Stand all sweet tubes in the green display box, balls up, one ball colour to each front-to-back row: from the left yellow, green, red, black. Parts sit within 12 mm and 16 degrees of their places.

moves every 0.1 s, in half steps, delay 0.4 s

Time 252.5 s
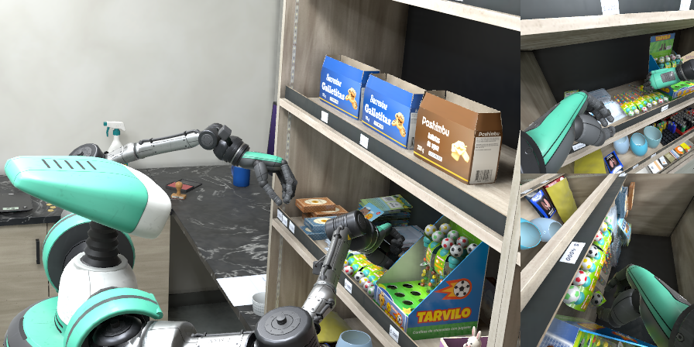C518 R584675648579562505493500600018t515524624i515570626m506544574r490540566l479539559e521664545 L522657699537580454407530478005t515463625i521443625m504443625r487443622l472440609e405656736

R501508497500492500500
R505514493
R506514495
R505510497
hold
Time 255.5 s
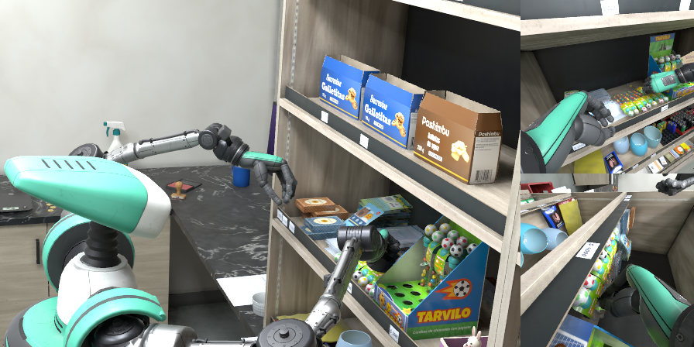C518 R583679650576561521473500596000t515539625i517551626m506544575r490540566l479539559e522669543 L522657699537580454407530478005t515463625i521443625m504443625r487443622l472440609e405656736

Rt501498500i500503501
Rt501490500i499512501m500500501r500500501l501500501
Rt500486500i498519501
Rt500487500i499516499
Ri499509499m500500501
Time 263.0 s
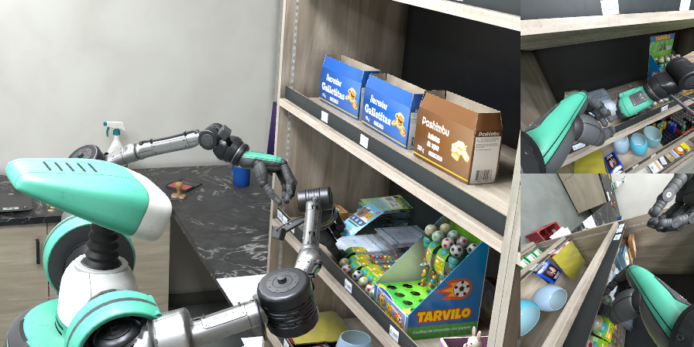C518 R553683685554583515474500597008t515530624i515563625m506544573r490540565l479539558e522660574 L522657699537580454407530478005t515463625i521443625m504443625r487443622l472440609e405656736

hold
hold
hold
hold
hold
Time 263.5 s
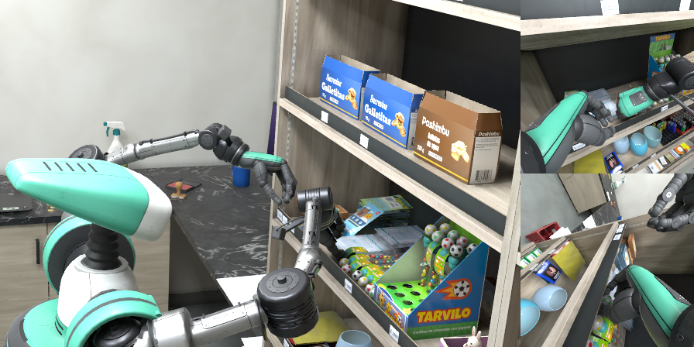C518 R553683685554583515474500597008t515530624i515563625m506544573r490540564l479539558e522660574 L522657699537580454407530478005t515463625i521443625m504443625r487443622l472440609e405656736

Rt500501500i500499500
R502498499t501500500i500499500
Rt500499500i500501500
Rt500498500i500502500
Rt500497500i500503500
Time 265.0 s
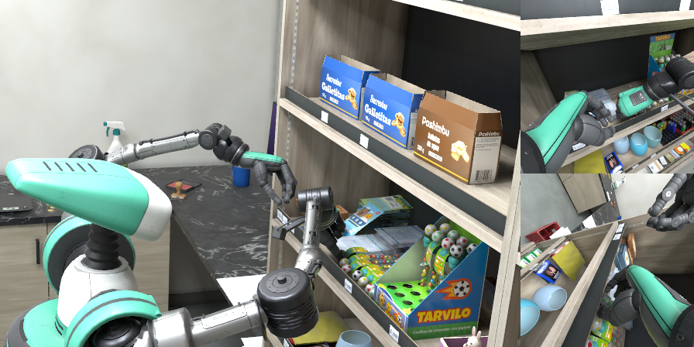C518 R553683685554583515474500597016t515525625i515568626m506544574r490540565l479539559e522660574 L522657699537580454407530478005t515463625i521443625m504443625r487443622l472440609e405656736

R504498500
hold
Rt500504500i500497500
Rt500506500i500495500
Ri500495500
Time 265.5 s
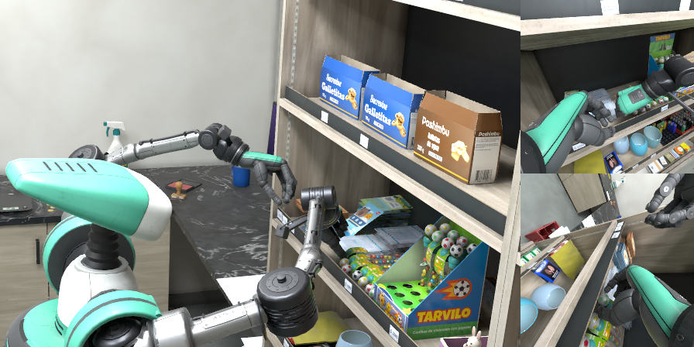C518 R555683685554583515474500597017t515525625i515568626m506544574r490540566l479539559e522661575 L522657699537580454407530478005t515463625i521443625m504443625r487443622l472440609e405656736

Rt500505500i500495500
Rt500501499i500498499
Rm500500499r500500499
Rt500501499l500500499
Rm500500498
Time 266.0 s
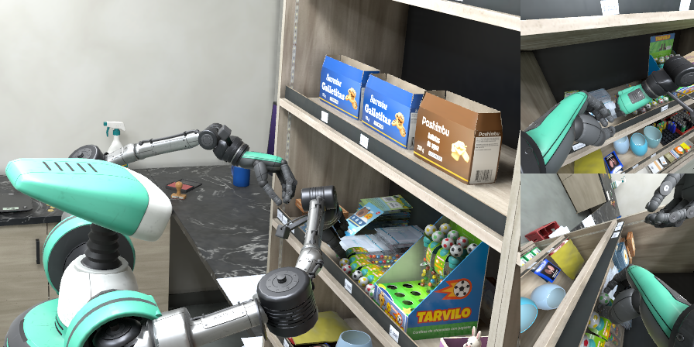C518 R555683685554583515474500597011t515528625i515565626m506544574r490540566l479539559e522661575 L522657699537580454407530478005t515463625i521443625m504443625r487443622l472440609e405656736

hold
hold
hold
R497488499501498493500
R495476498504498485500
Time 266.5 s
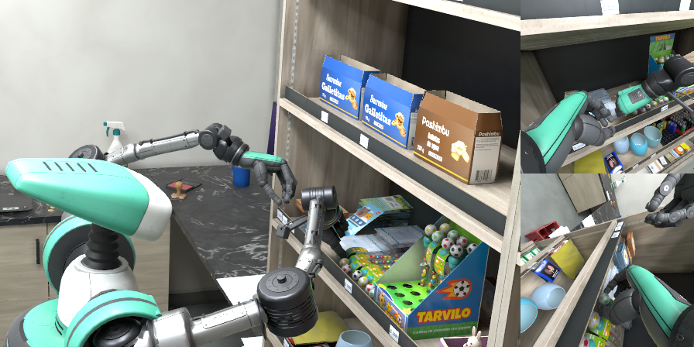C518 R555683685554583515474500597011t515528624i515565625m506544573r490540565l479539559e522661575 L522657699537580454407530478005t515463625i521443625m504443625r487443622l472440609e405656736

R492460497507500477500
R489450496509500469500
R492444497509500464500
R497444499510500462500e490470480
R503446501509500460500r500500499e489472483
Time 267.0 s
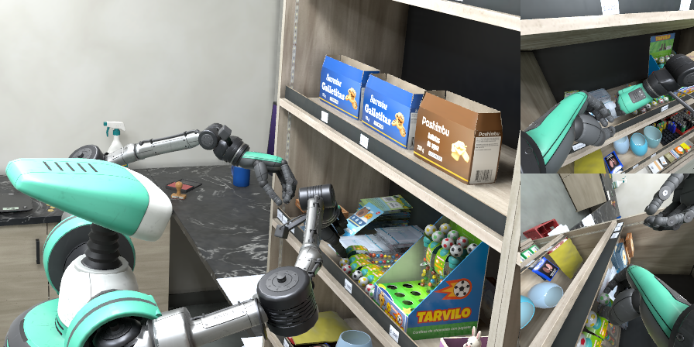C518 R555681685558580516473500596011t515528624i515565625m506544572r490540565l479539558e522660574 L523657699537580454407530478005t515463625i521443625m504443625r487443622l472440609e405656736

R508446503509500460500e491478486
R512452503510500462500e495488489
R518454505512500461500
R525460506511500459500
R528464507509500460500
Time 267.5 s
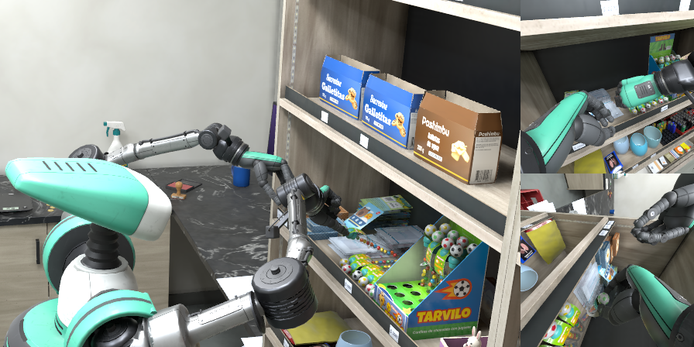C518 R555666685579557522473500596011t515528624i515565625m506544572r490540565l479539558e520653569 L522656699537580454407531478005t515463625i521443625m504443625r487443622l472440609e405656736

R533470508509500460500t500502500
R533474508510500462500
R530480508508500467500
R523488507507500477500
R512494503503500488500
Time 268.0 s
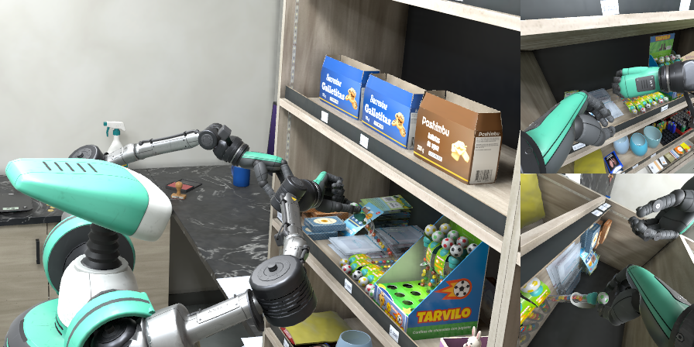C518 R560654687593525526474500596011t515528624i515565625m506544572r490540564l478539558e519652568 L522657699537580454407530478005t515463625i521443625m504443625r487443622l472440609e405656736

hold
R499498498501500497500
hold
hold
hold
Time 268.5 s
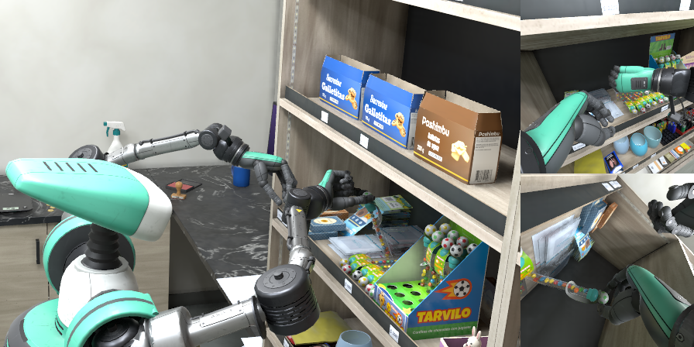C518 R567649689596501526474500596011t515528624i515565625m506544572r490540564l479539558e521656569 L523657699537580454407530478005t515463625i521443625m504443625r487443622l472440609e405656736

hold
hold
hold
hold
R500498500
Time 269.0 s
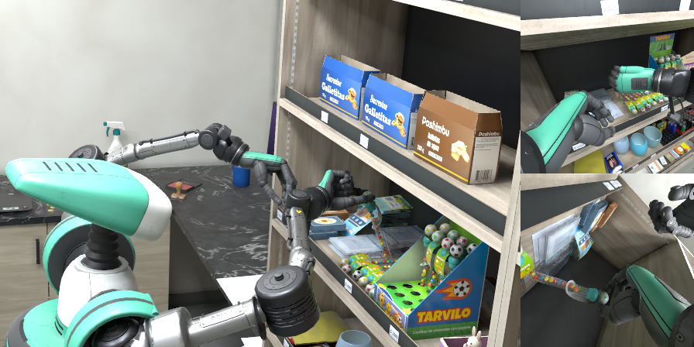C518 R567649689596500526474500596011t515528624i515565625m506544572r490540564l478539558e521657569 L522657699537580454407530478005t515463625i521443625m504443625r487443622l472440609e405656736

Rt500505499i500496500m500500499l500500499
R500496500t500506498i500495499m500500497r500501498l501501498
R500492500r500500497l501501497
R495484498t501506499i501494499m500500497
R487472495i501494499m500500497r500500497l500500498
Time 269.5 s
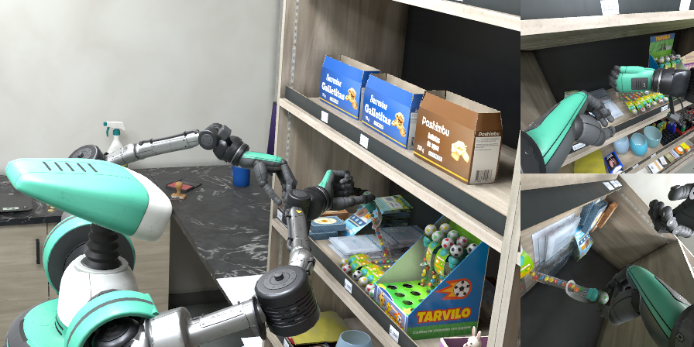C518 R567649689596500526474500596011t515528624i515565625m506544572r490540564l478539558e521657569 L522657699537580454407530478005t515463625i521443625m504443625r487443622l472440609e405656736

R473458486499502503500t500506499m500500497l500501498
R457450476e482460482
R442446464500506504500t500507498r499501499e480456472
R436450451501508506500t500506498e480460463
R447460432501508506500t500507498i501493498m500500499r499501499e484472448
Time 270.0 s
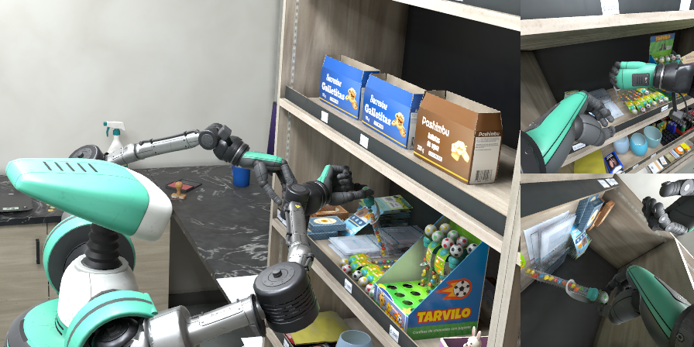C518 R566645688596500526474500596009t516530624i515564626m507544568r491540560l479540555e520655568 L523657699537580454407530478005t515463625i521443625m504443625r487443622l472440609e405656736

R469476413502508504500t500508498i501491497m500501498r500501498l500500499e488490430
R489488399504508503500t500509498i501490497l500500498e489504414
R500494389504510503500t501511497i502489497m500501498r500501498e487512409
R503498387503510501500t501513497i502489497m500500498r500501498l500501498e483518406
R503498387503510501500i502488496e479524406
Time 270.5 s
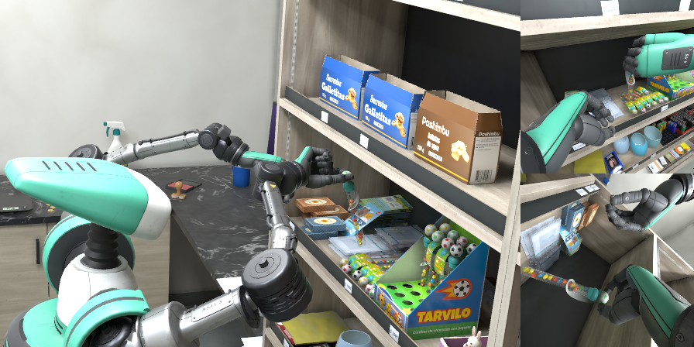C518 R552634676598503521479499598009t515530624i515564626m507544566r490541559l479541554e516646560 L522657699538580454407531478005t515463625i521443625m504443625r487443622l472440609e405656736

R501498388503510501500e473526407
R501498388504510503500e467530409
R505498391504510503500e463534415
R510500393503512501500e461536423
R513502398503512501500
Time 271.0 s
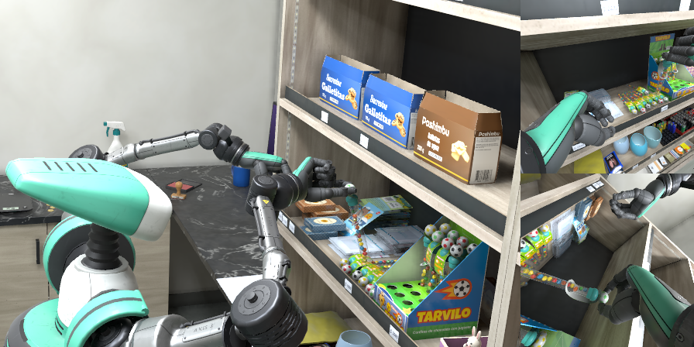C518 R552632648599504514486496599009t515530624i516563625m507545563r490543556l478542551e512649538 L522656699537580454407530478005t515463625i521443625m504443625r487443622l472440609e405656736

R514502409503512501500
R513502431
R511500455500504500500
R506500479t500509497i501492498
R502500495500502500500t500506498i500496499
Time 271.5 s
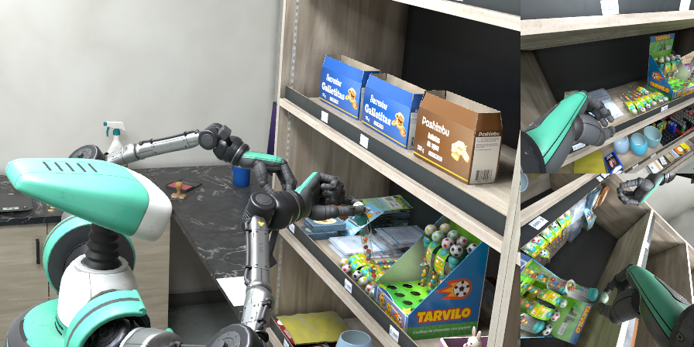C518 R554632621600504506495493600009t515530624i515563625m507545563r490543556l478542551e503658517 L522657699537580454407530478005t515463625i521443625m504443625r487443622l472440609e405656736

Rm500500501r500500501l501499501
R500498500i501495499m500500502r500500502l501499502
Rt501505499r500499502
hold
hold
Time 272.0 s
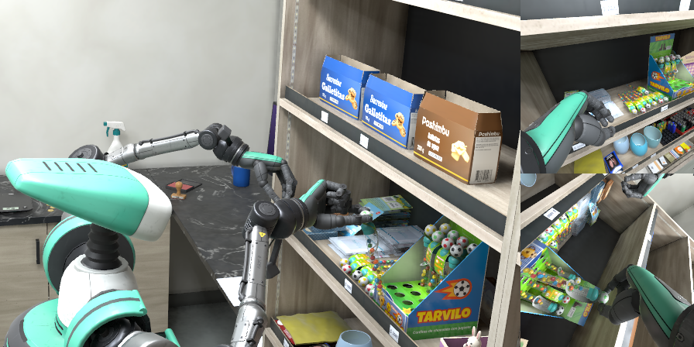C518 R556632612600504503498493600009t515530624i515564625m507545563r490543556l478542551e498663510 L522657699537580454407530478005t515463625i521443625m504443625r487443622l472440609e405656736

Re506506504
Re517520507
Re522528509
Re524528513
R500500500e522526514
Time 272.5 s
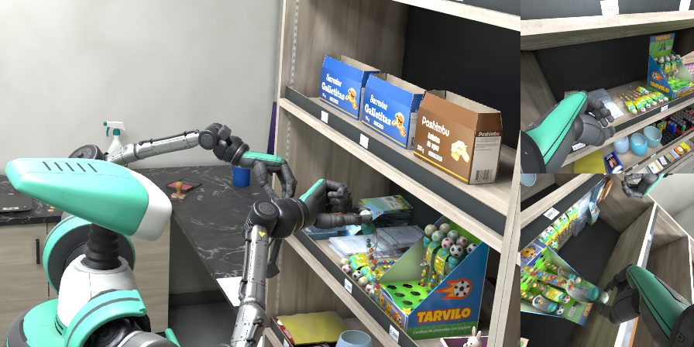C518 R556632612600504502498493600009t515530624i515564625m507545565r490542558l479541553e499663510 L522657699537580454407530478005t515463625i521443625m504443625r487443622l472440609e405656736

Re522528514
Re525530519
R499498503e529530524
Re528534526 Le502498499
R499500503497500499500e530538530
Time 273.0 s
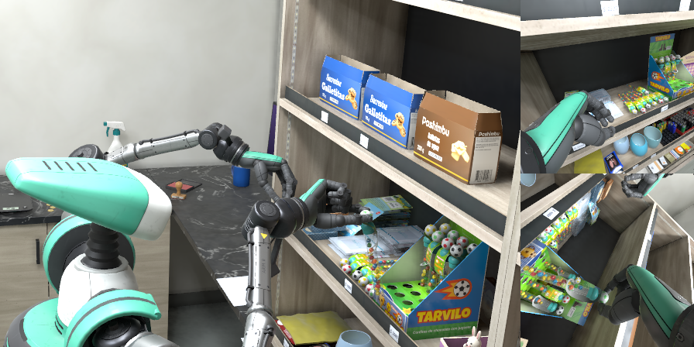C518 R556632612600504503498493600009t515530624i515564625m507545565r490542558l479541553e503669513 L522657699537580454407530478005t515463625i521443625m504443625r487443622l472440609e405656736

R500500500e519524520
Re509512509
hold
hold
hold
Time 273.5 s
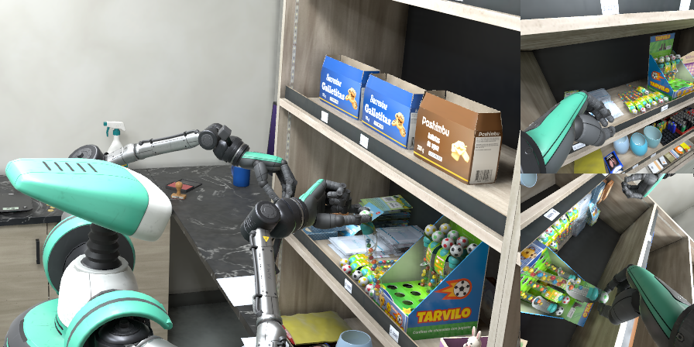C518 R556632613600504503497493600009t515530624i515564625m507545565r490542558l479541553e510677518 L522657699537580454407530478005t515463625i521443625m504443625r487443622l472440609e405656736

hold
hold
hold
hold
hold
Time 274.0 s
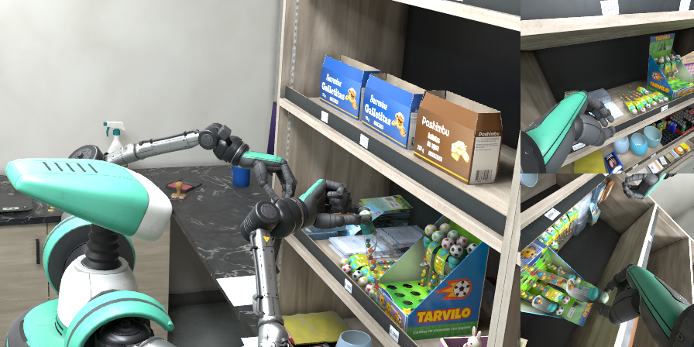C518 R556632612600504503498493600009t515530624i515564625m507545565r490542558l479541553e511679520 L522656699537580454407530478005t515463625i521443625m504443625r487443622l472440609e405656736

hold
R500500500502500499500
R500500500506500495500t499504499m500499502r500500501l500500501
R498502501511500490500i500495499
R496504502515500484500r500500502
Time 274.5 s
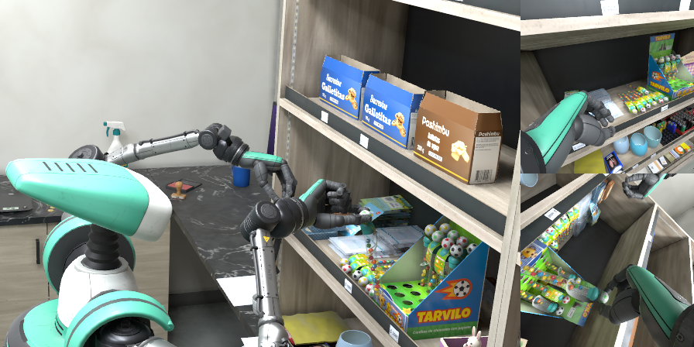C518 R556632612600504503498493600009t515530624i515564625m507545565r490542558l479541553e511679520 L522657699537580454407530478005t515463625i521443625m504443625r487443622l472440609e405656736

R497506504517500481500m500500501l501499501
R512506506515500481500m500500501
R528504511510500488500
R545504514
R553502517501500497500
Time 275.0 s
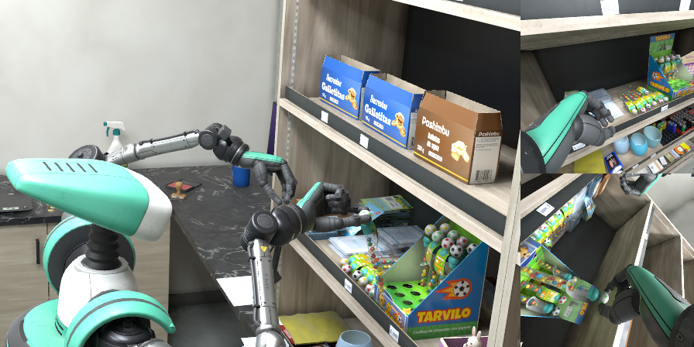C518 R556632613600496502497485599009t515530624i515564626m507544567r490542560l478541554e510681518 L522657699537580454407530478005t515463625i521443625m504443625r487443622l472440609e405656736

R546502513
R534500510
R518500505
hold
hold
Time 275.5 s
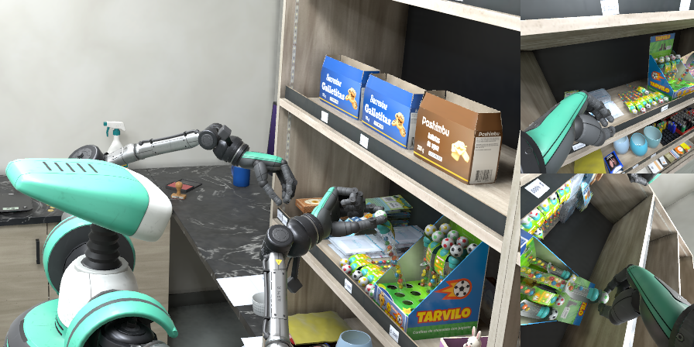C518 R565633616599488502496479598009t514530624i515564626m507543567r490542560l479540554e511686519 L522657699537580454407530478005t515463625i521443625m504443625r487443622l472440609e405656736

hold
hold
hold
hold
hold
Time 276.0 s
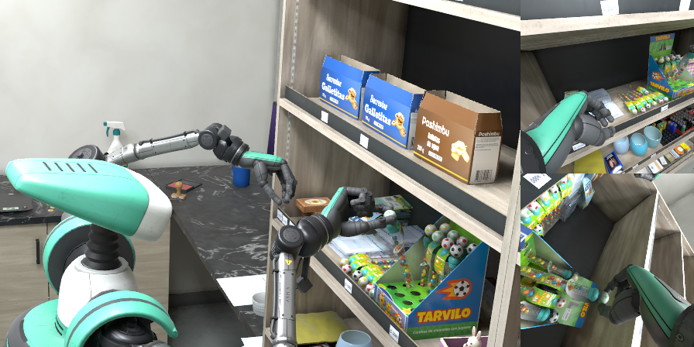C518 R568633617599488502496479598009t514530624i515564626m507543567r490542560l479540554e513687521 L522657699537580454407530478005t515463625i521443625m504443625r487443622l472440609e405656736

hold
hold
hold
R497502504
R497504508
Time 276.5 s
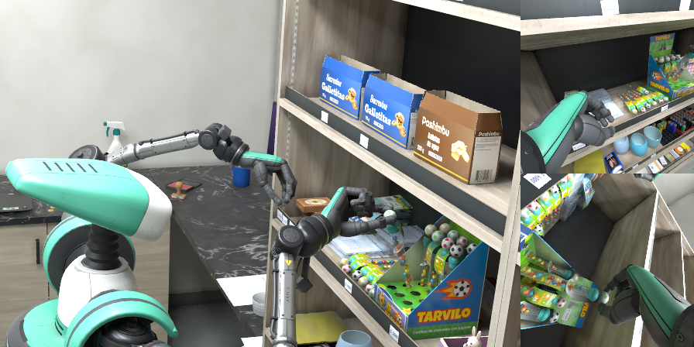C518 R568633617599488502496479598009t514530624i515564626m507543567r490542560l479540554e512687521 L522657699537580454407530478005t515463625i521443625m504443625r487443622l472440609e405656736

R497508508
R498510505
R498512501
R500512500t501503500
R499512498
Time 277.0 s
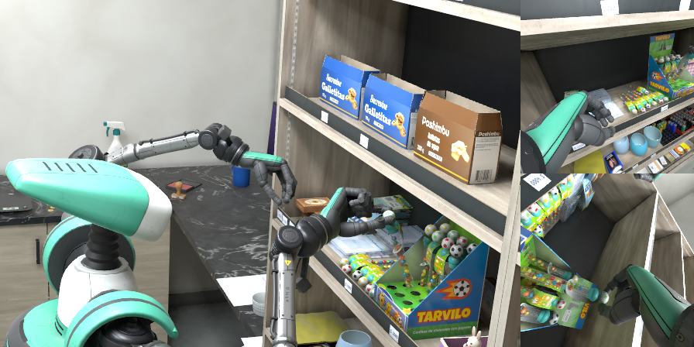C518 R568634618599488502496479598009t514530624i515564626m507543567r490542560l479540554e513687522 L522657699537580454407530478005t515463625i521443625m504443625r487443622l472440609e405656736

R500514500
R499514498
R498514501
hold
hold
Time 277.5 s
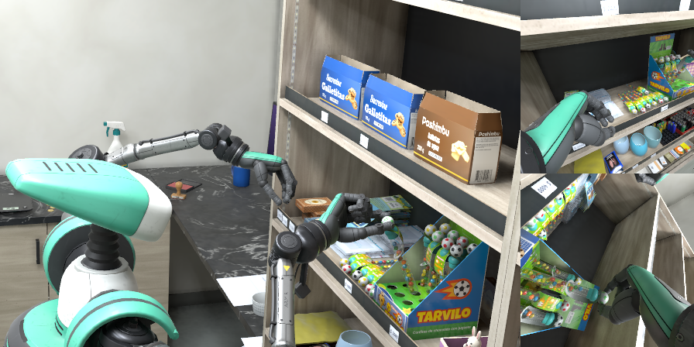C518 R567637618599488502496479598010t515529625i515563626m507543567r490542560l479540554e512688521 L522657699537580454407530478005t515463625i521443625m504443625r487443622l472440609e405656736

hold
hold
hold
hold
hold
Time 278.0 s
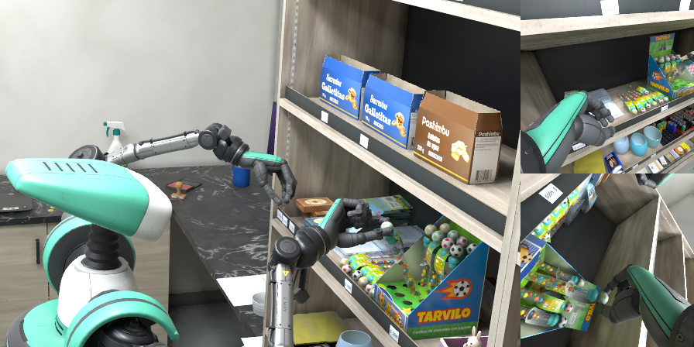C518 R567640618599488502496479598010t515529625i515563625m507543567r490542560l479540554e512689520 L522657699537580454407530478005t515463625i521443625m504443625r487443622l472440609e405656736

hold
hold
R511496499499498507500
R520492499496496515500
R531488500494494525500
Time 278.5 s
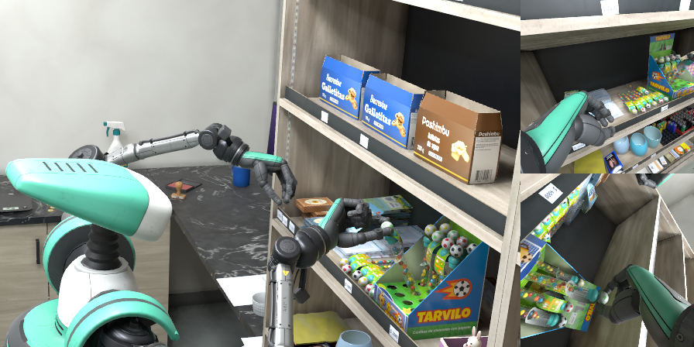C518 R567639618599488502496479598010t515529625i515563625m507543567r490542560l479540554e512689520 L522657699537580454407530478005t515463625i521443625m504443625r487443622l472440609e405656736

R539486503492492530500t501505499
R544486503493492532500
R542490504492490530500
R537502507493492528500
R532514507494494525500
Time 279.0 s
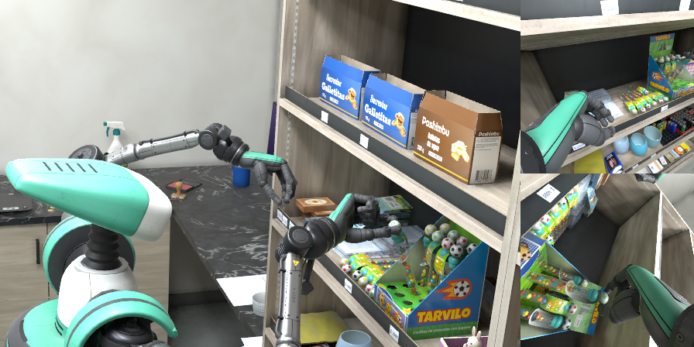C518 R572638618600500505495482598010t515529625i515563625m507543567r490542560l479540554e513687522 L522657699537580454407530478005t515463625i521443625m504443625r487443622l472440609e405656736

R528524507494496521500t500506498i501495498
R522526505494498516500t500505499i501496499e504492509
R515522504496498511500
R509514500499500507500t500503499i500497499
Rt500501500i500499500
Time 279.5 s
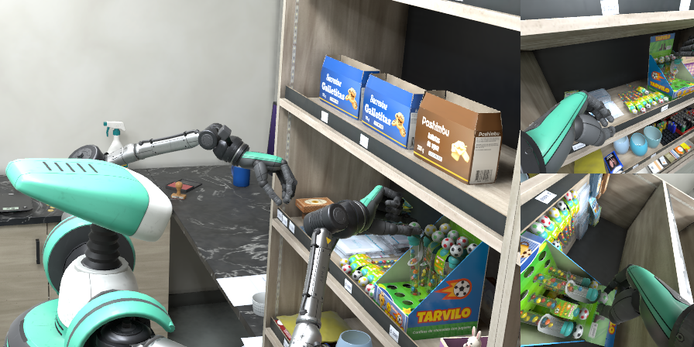C518 R582640620596525510493486599009t515529625i515563625m507543567r490542560l479540554e517681529 L522657699537580454407530478005t515463625i521443625m504443625r487443622l472440609e405656736

Rt500499500i500500499
Rt500499500i500501500
Rt500498500i500502500
Rt500498500i500503500
R500498500i500502500
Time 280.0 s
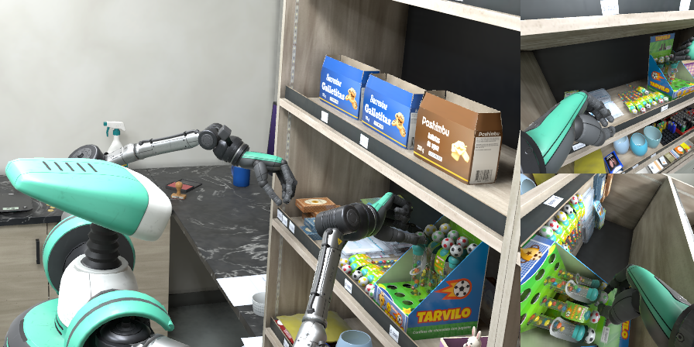C518 R585644621594533510493488599010t515529625i515564625m507544567r490542560l479540554e518680530 L522657699537580454407530478005t515463625i521443625m504443625r487443622l472440609e405656736

Rm500500502r500500502l500500502
Rm500500505
R498496501r500500503
R498494501m499500504l500500502
Rr500500502
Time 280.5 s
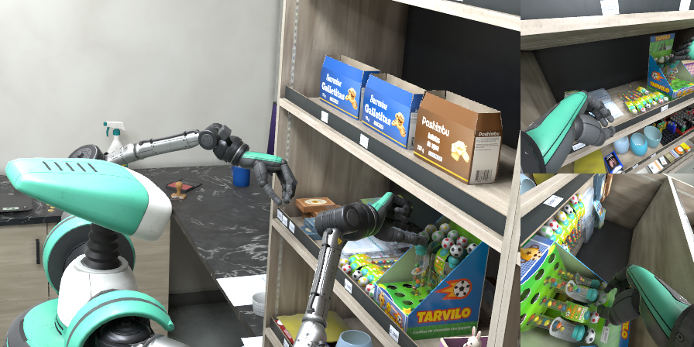C518 R585644621594532510493488599014t515526625i515567625m507544567r490542560l479540554e518680530 L522657699537580454407530478005t515463625i521443625m504443625r487443622l472440609e405656736

Rm499500502l500500502
R500498500r500499502
hold
Rl500499501
hold
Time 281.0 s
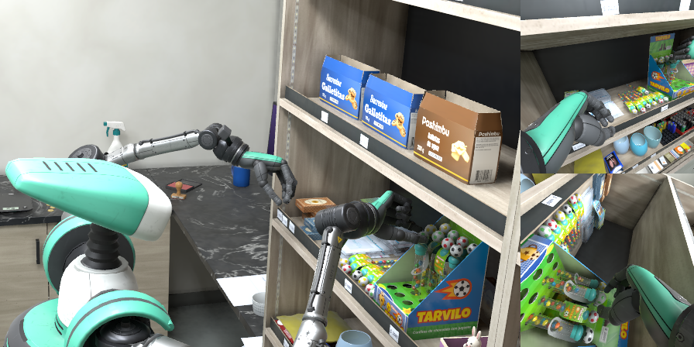C518 R584644621594532510493488599014t515526625i515567625m506543573r490542564l479540558e518680530 L522657699537580454407530478005t515463625i521443625m504443625r487443622l472440609e405656736

hold
hold
hold
hold
hold
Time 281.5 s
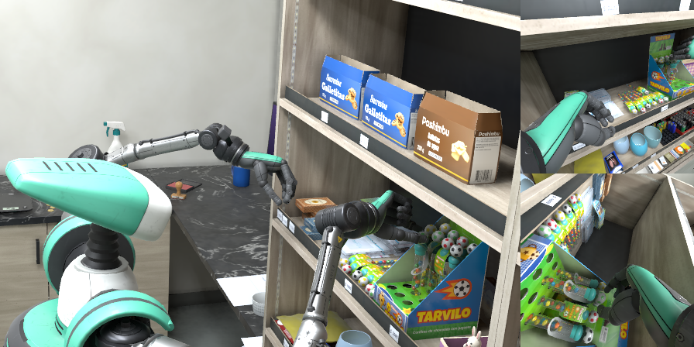C518 R585643621594532510493488599014t515526625i516567625m506543574r490541566l478539559e518680530 L522657699537580454407530478005t515463625i521443625m504443625r487443622l472440609e405656736

R497498499
R493496499
R483492497
R471488496
R463484498497498499500t500497500i499503500
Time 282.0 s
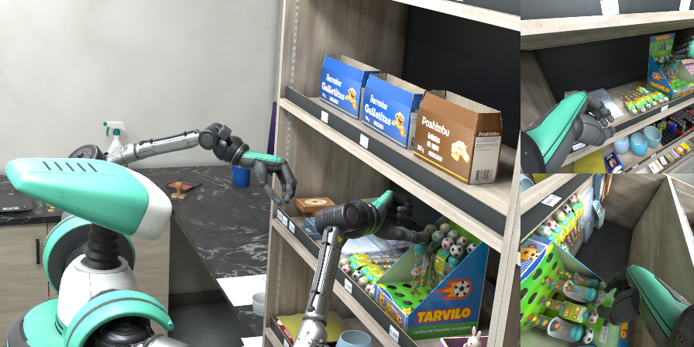C518 R585643621594532510493488599014t515526625i516567625m506543574r490541566l478539559e518680530 L522657699537580454407530478005t515463625i521443625m504443625r487443622l472440609e405656736

R456480506490490498500
R454480516486484498500t500498500
R453486532485480501500
R454494551485480505500
R453502572488484512500
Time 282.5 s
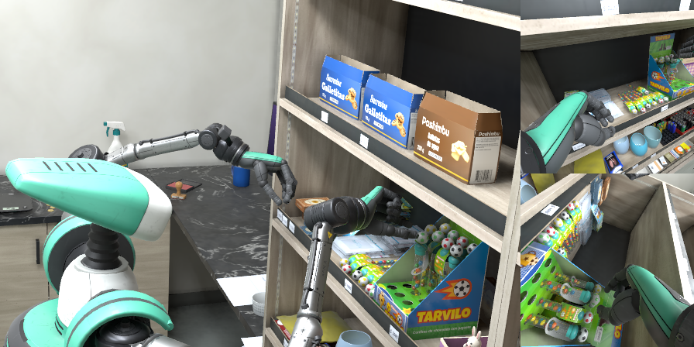C518 R578641621594532511492489599016t515525625i515569625m506543574r490541566l478539559e517679529 L522657699537580454407530478005t515463625i521443625m504443625r487443622l472440609e405656736

R453510587491488518500
R456520592495490522500
R458528592494492525500e516478565
R464542586493496528500
R471554583492500530500
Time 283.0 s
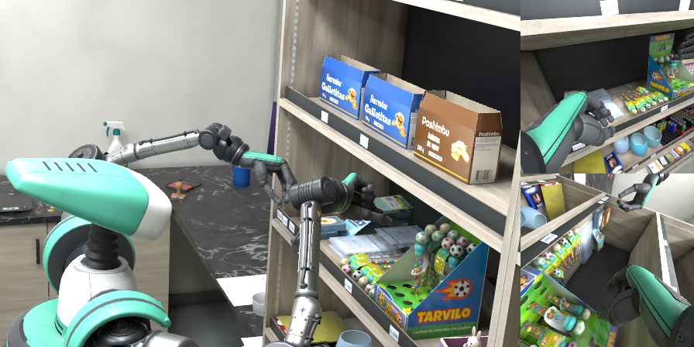C518 R566639633590538521477500597018t515524625i515570625m506543574r490541566l478539559e520674536 L522657699537580454407530478005t515463625i521443625m504443625r487443622l472440609e405656736

R477560580493502532500
R477564580492504533500
R478564579492504533500
R482564573492502530500
R493562554495502522500
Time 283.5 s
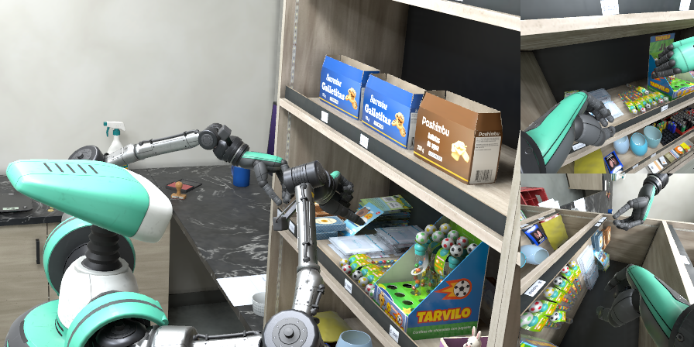C518 R556650655577560522473500596018t515524625i515570625m506543574r490541566l478539559e524669554 L522656699537580454407530478005t515463625i521443625m504443625r487443622l472440609e405657736

R503560534497500512500
R510546515
R512532506
R507516501
R502506499500500500500
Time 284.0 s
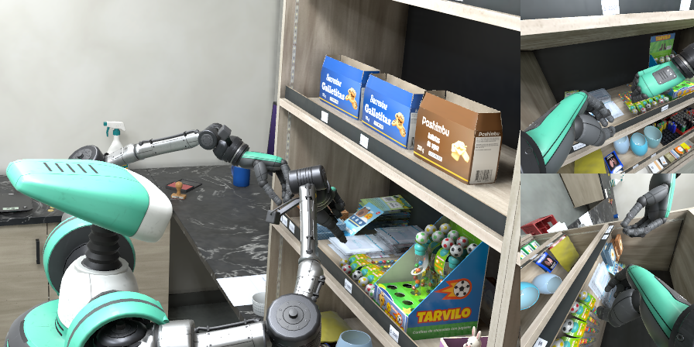C518 R552667672561578515476500597018t515524625i515570625m506543574r490541566l478539559e525671570 L522657700537580454407530478005t515463625i521443625m504443625r487443622l472440609e405657736

hold
hold
hold
hold
R503508505501504497500
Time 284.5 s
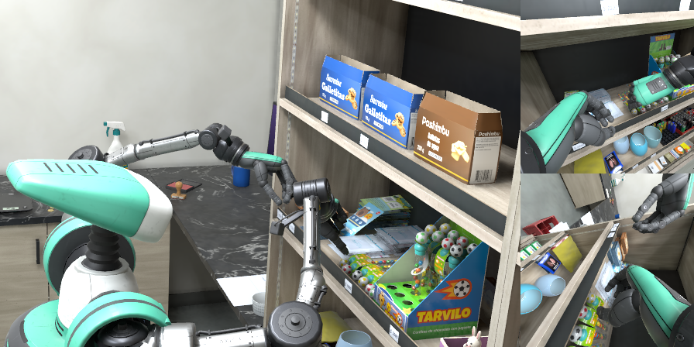C518 R554673674560579515475500597018t515524625i515570625m506543574r490541566l478539559e525675571 L522657699537580454407530478005t515463625i521443625m504443625r487443622l472440609e405657736

R505520511502506495500e500502500
R506530513502508495500
R506530508502506495500
R506528504501504497500
R504518503
R501508506
R500502513
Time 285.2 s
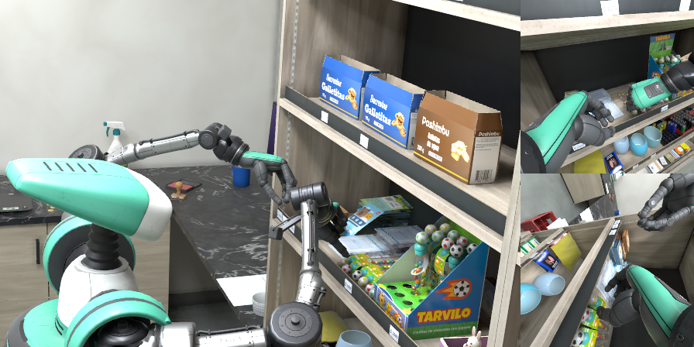C518 R554676675562577514479500598018t515524625i515570625m506543574r490541566l478539559e525675571 L522656699538580454407531478005t515463625i521443625m504443625r487443622l472440609e405656736

R499500516
R499500516
R501504506
R506508495
R509512491
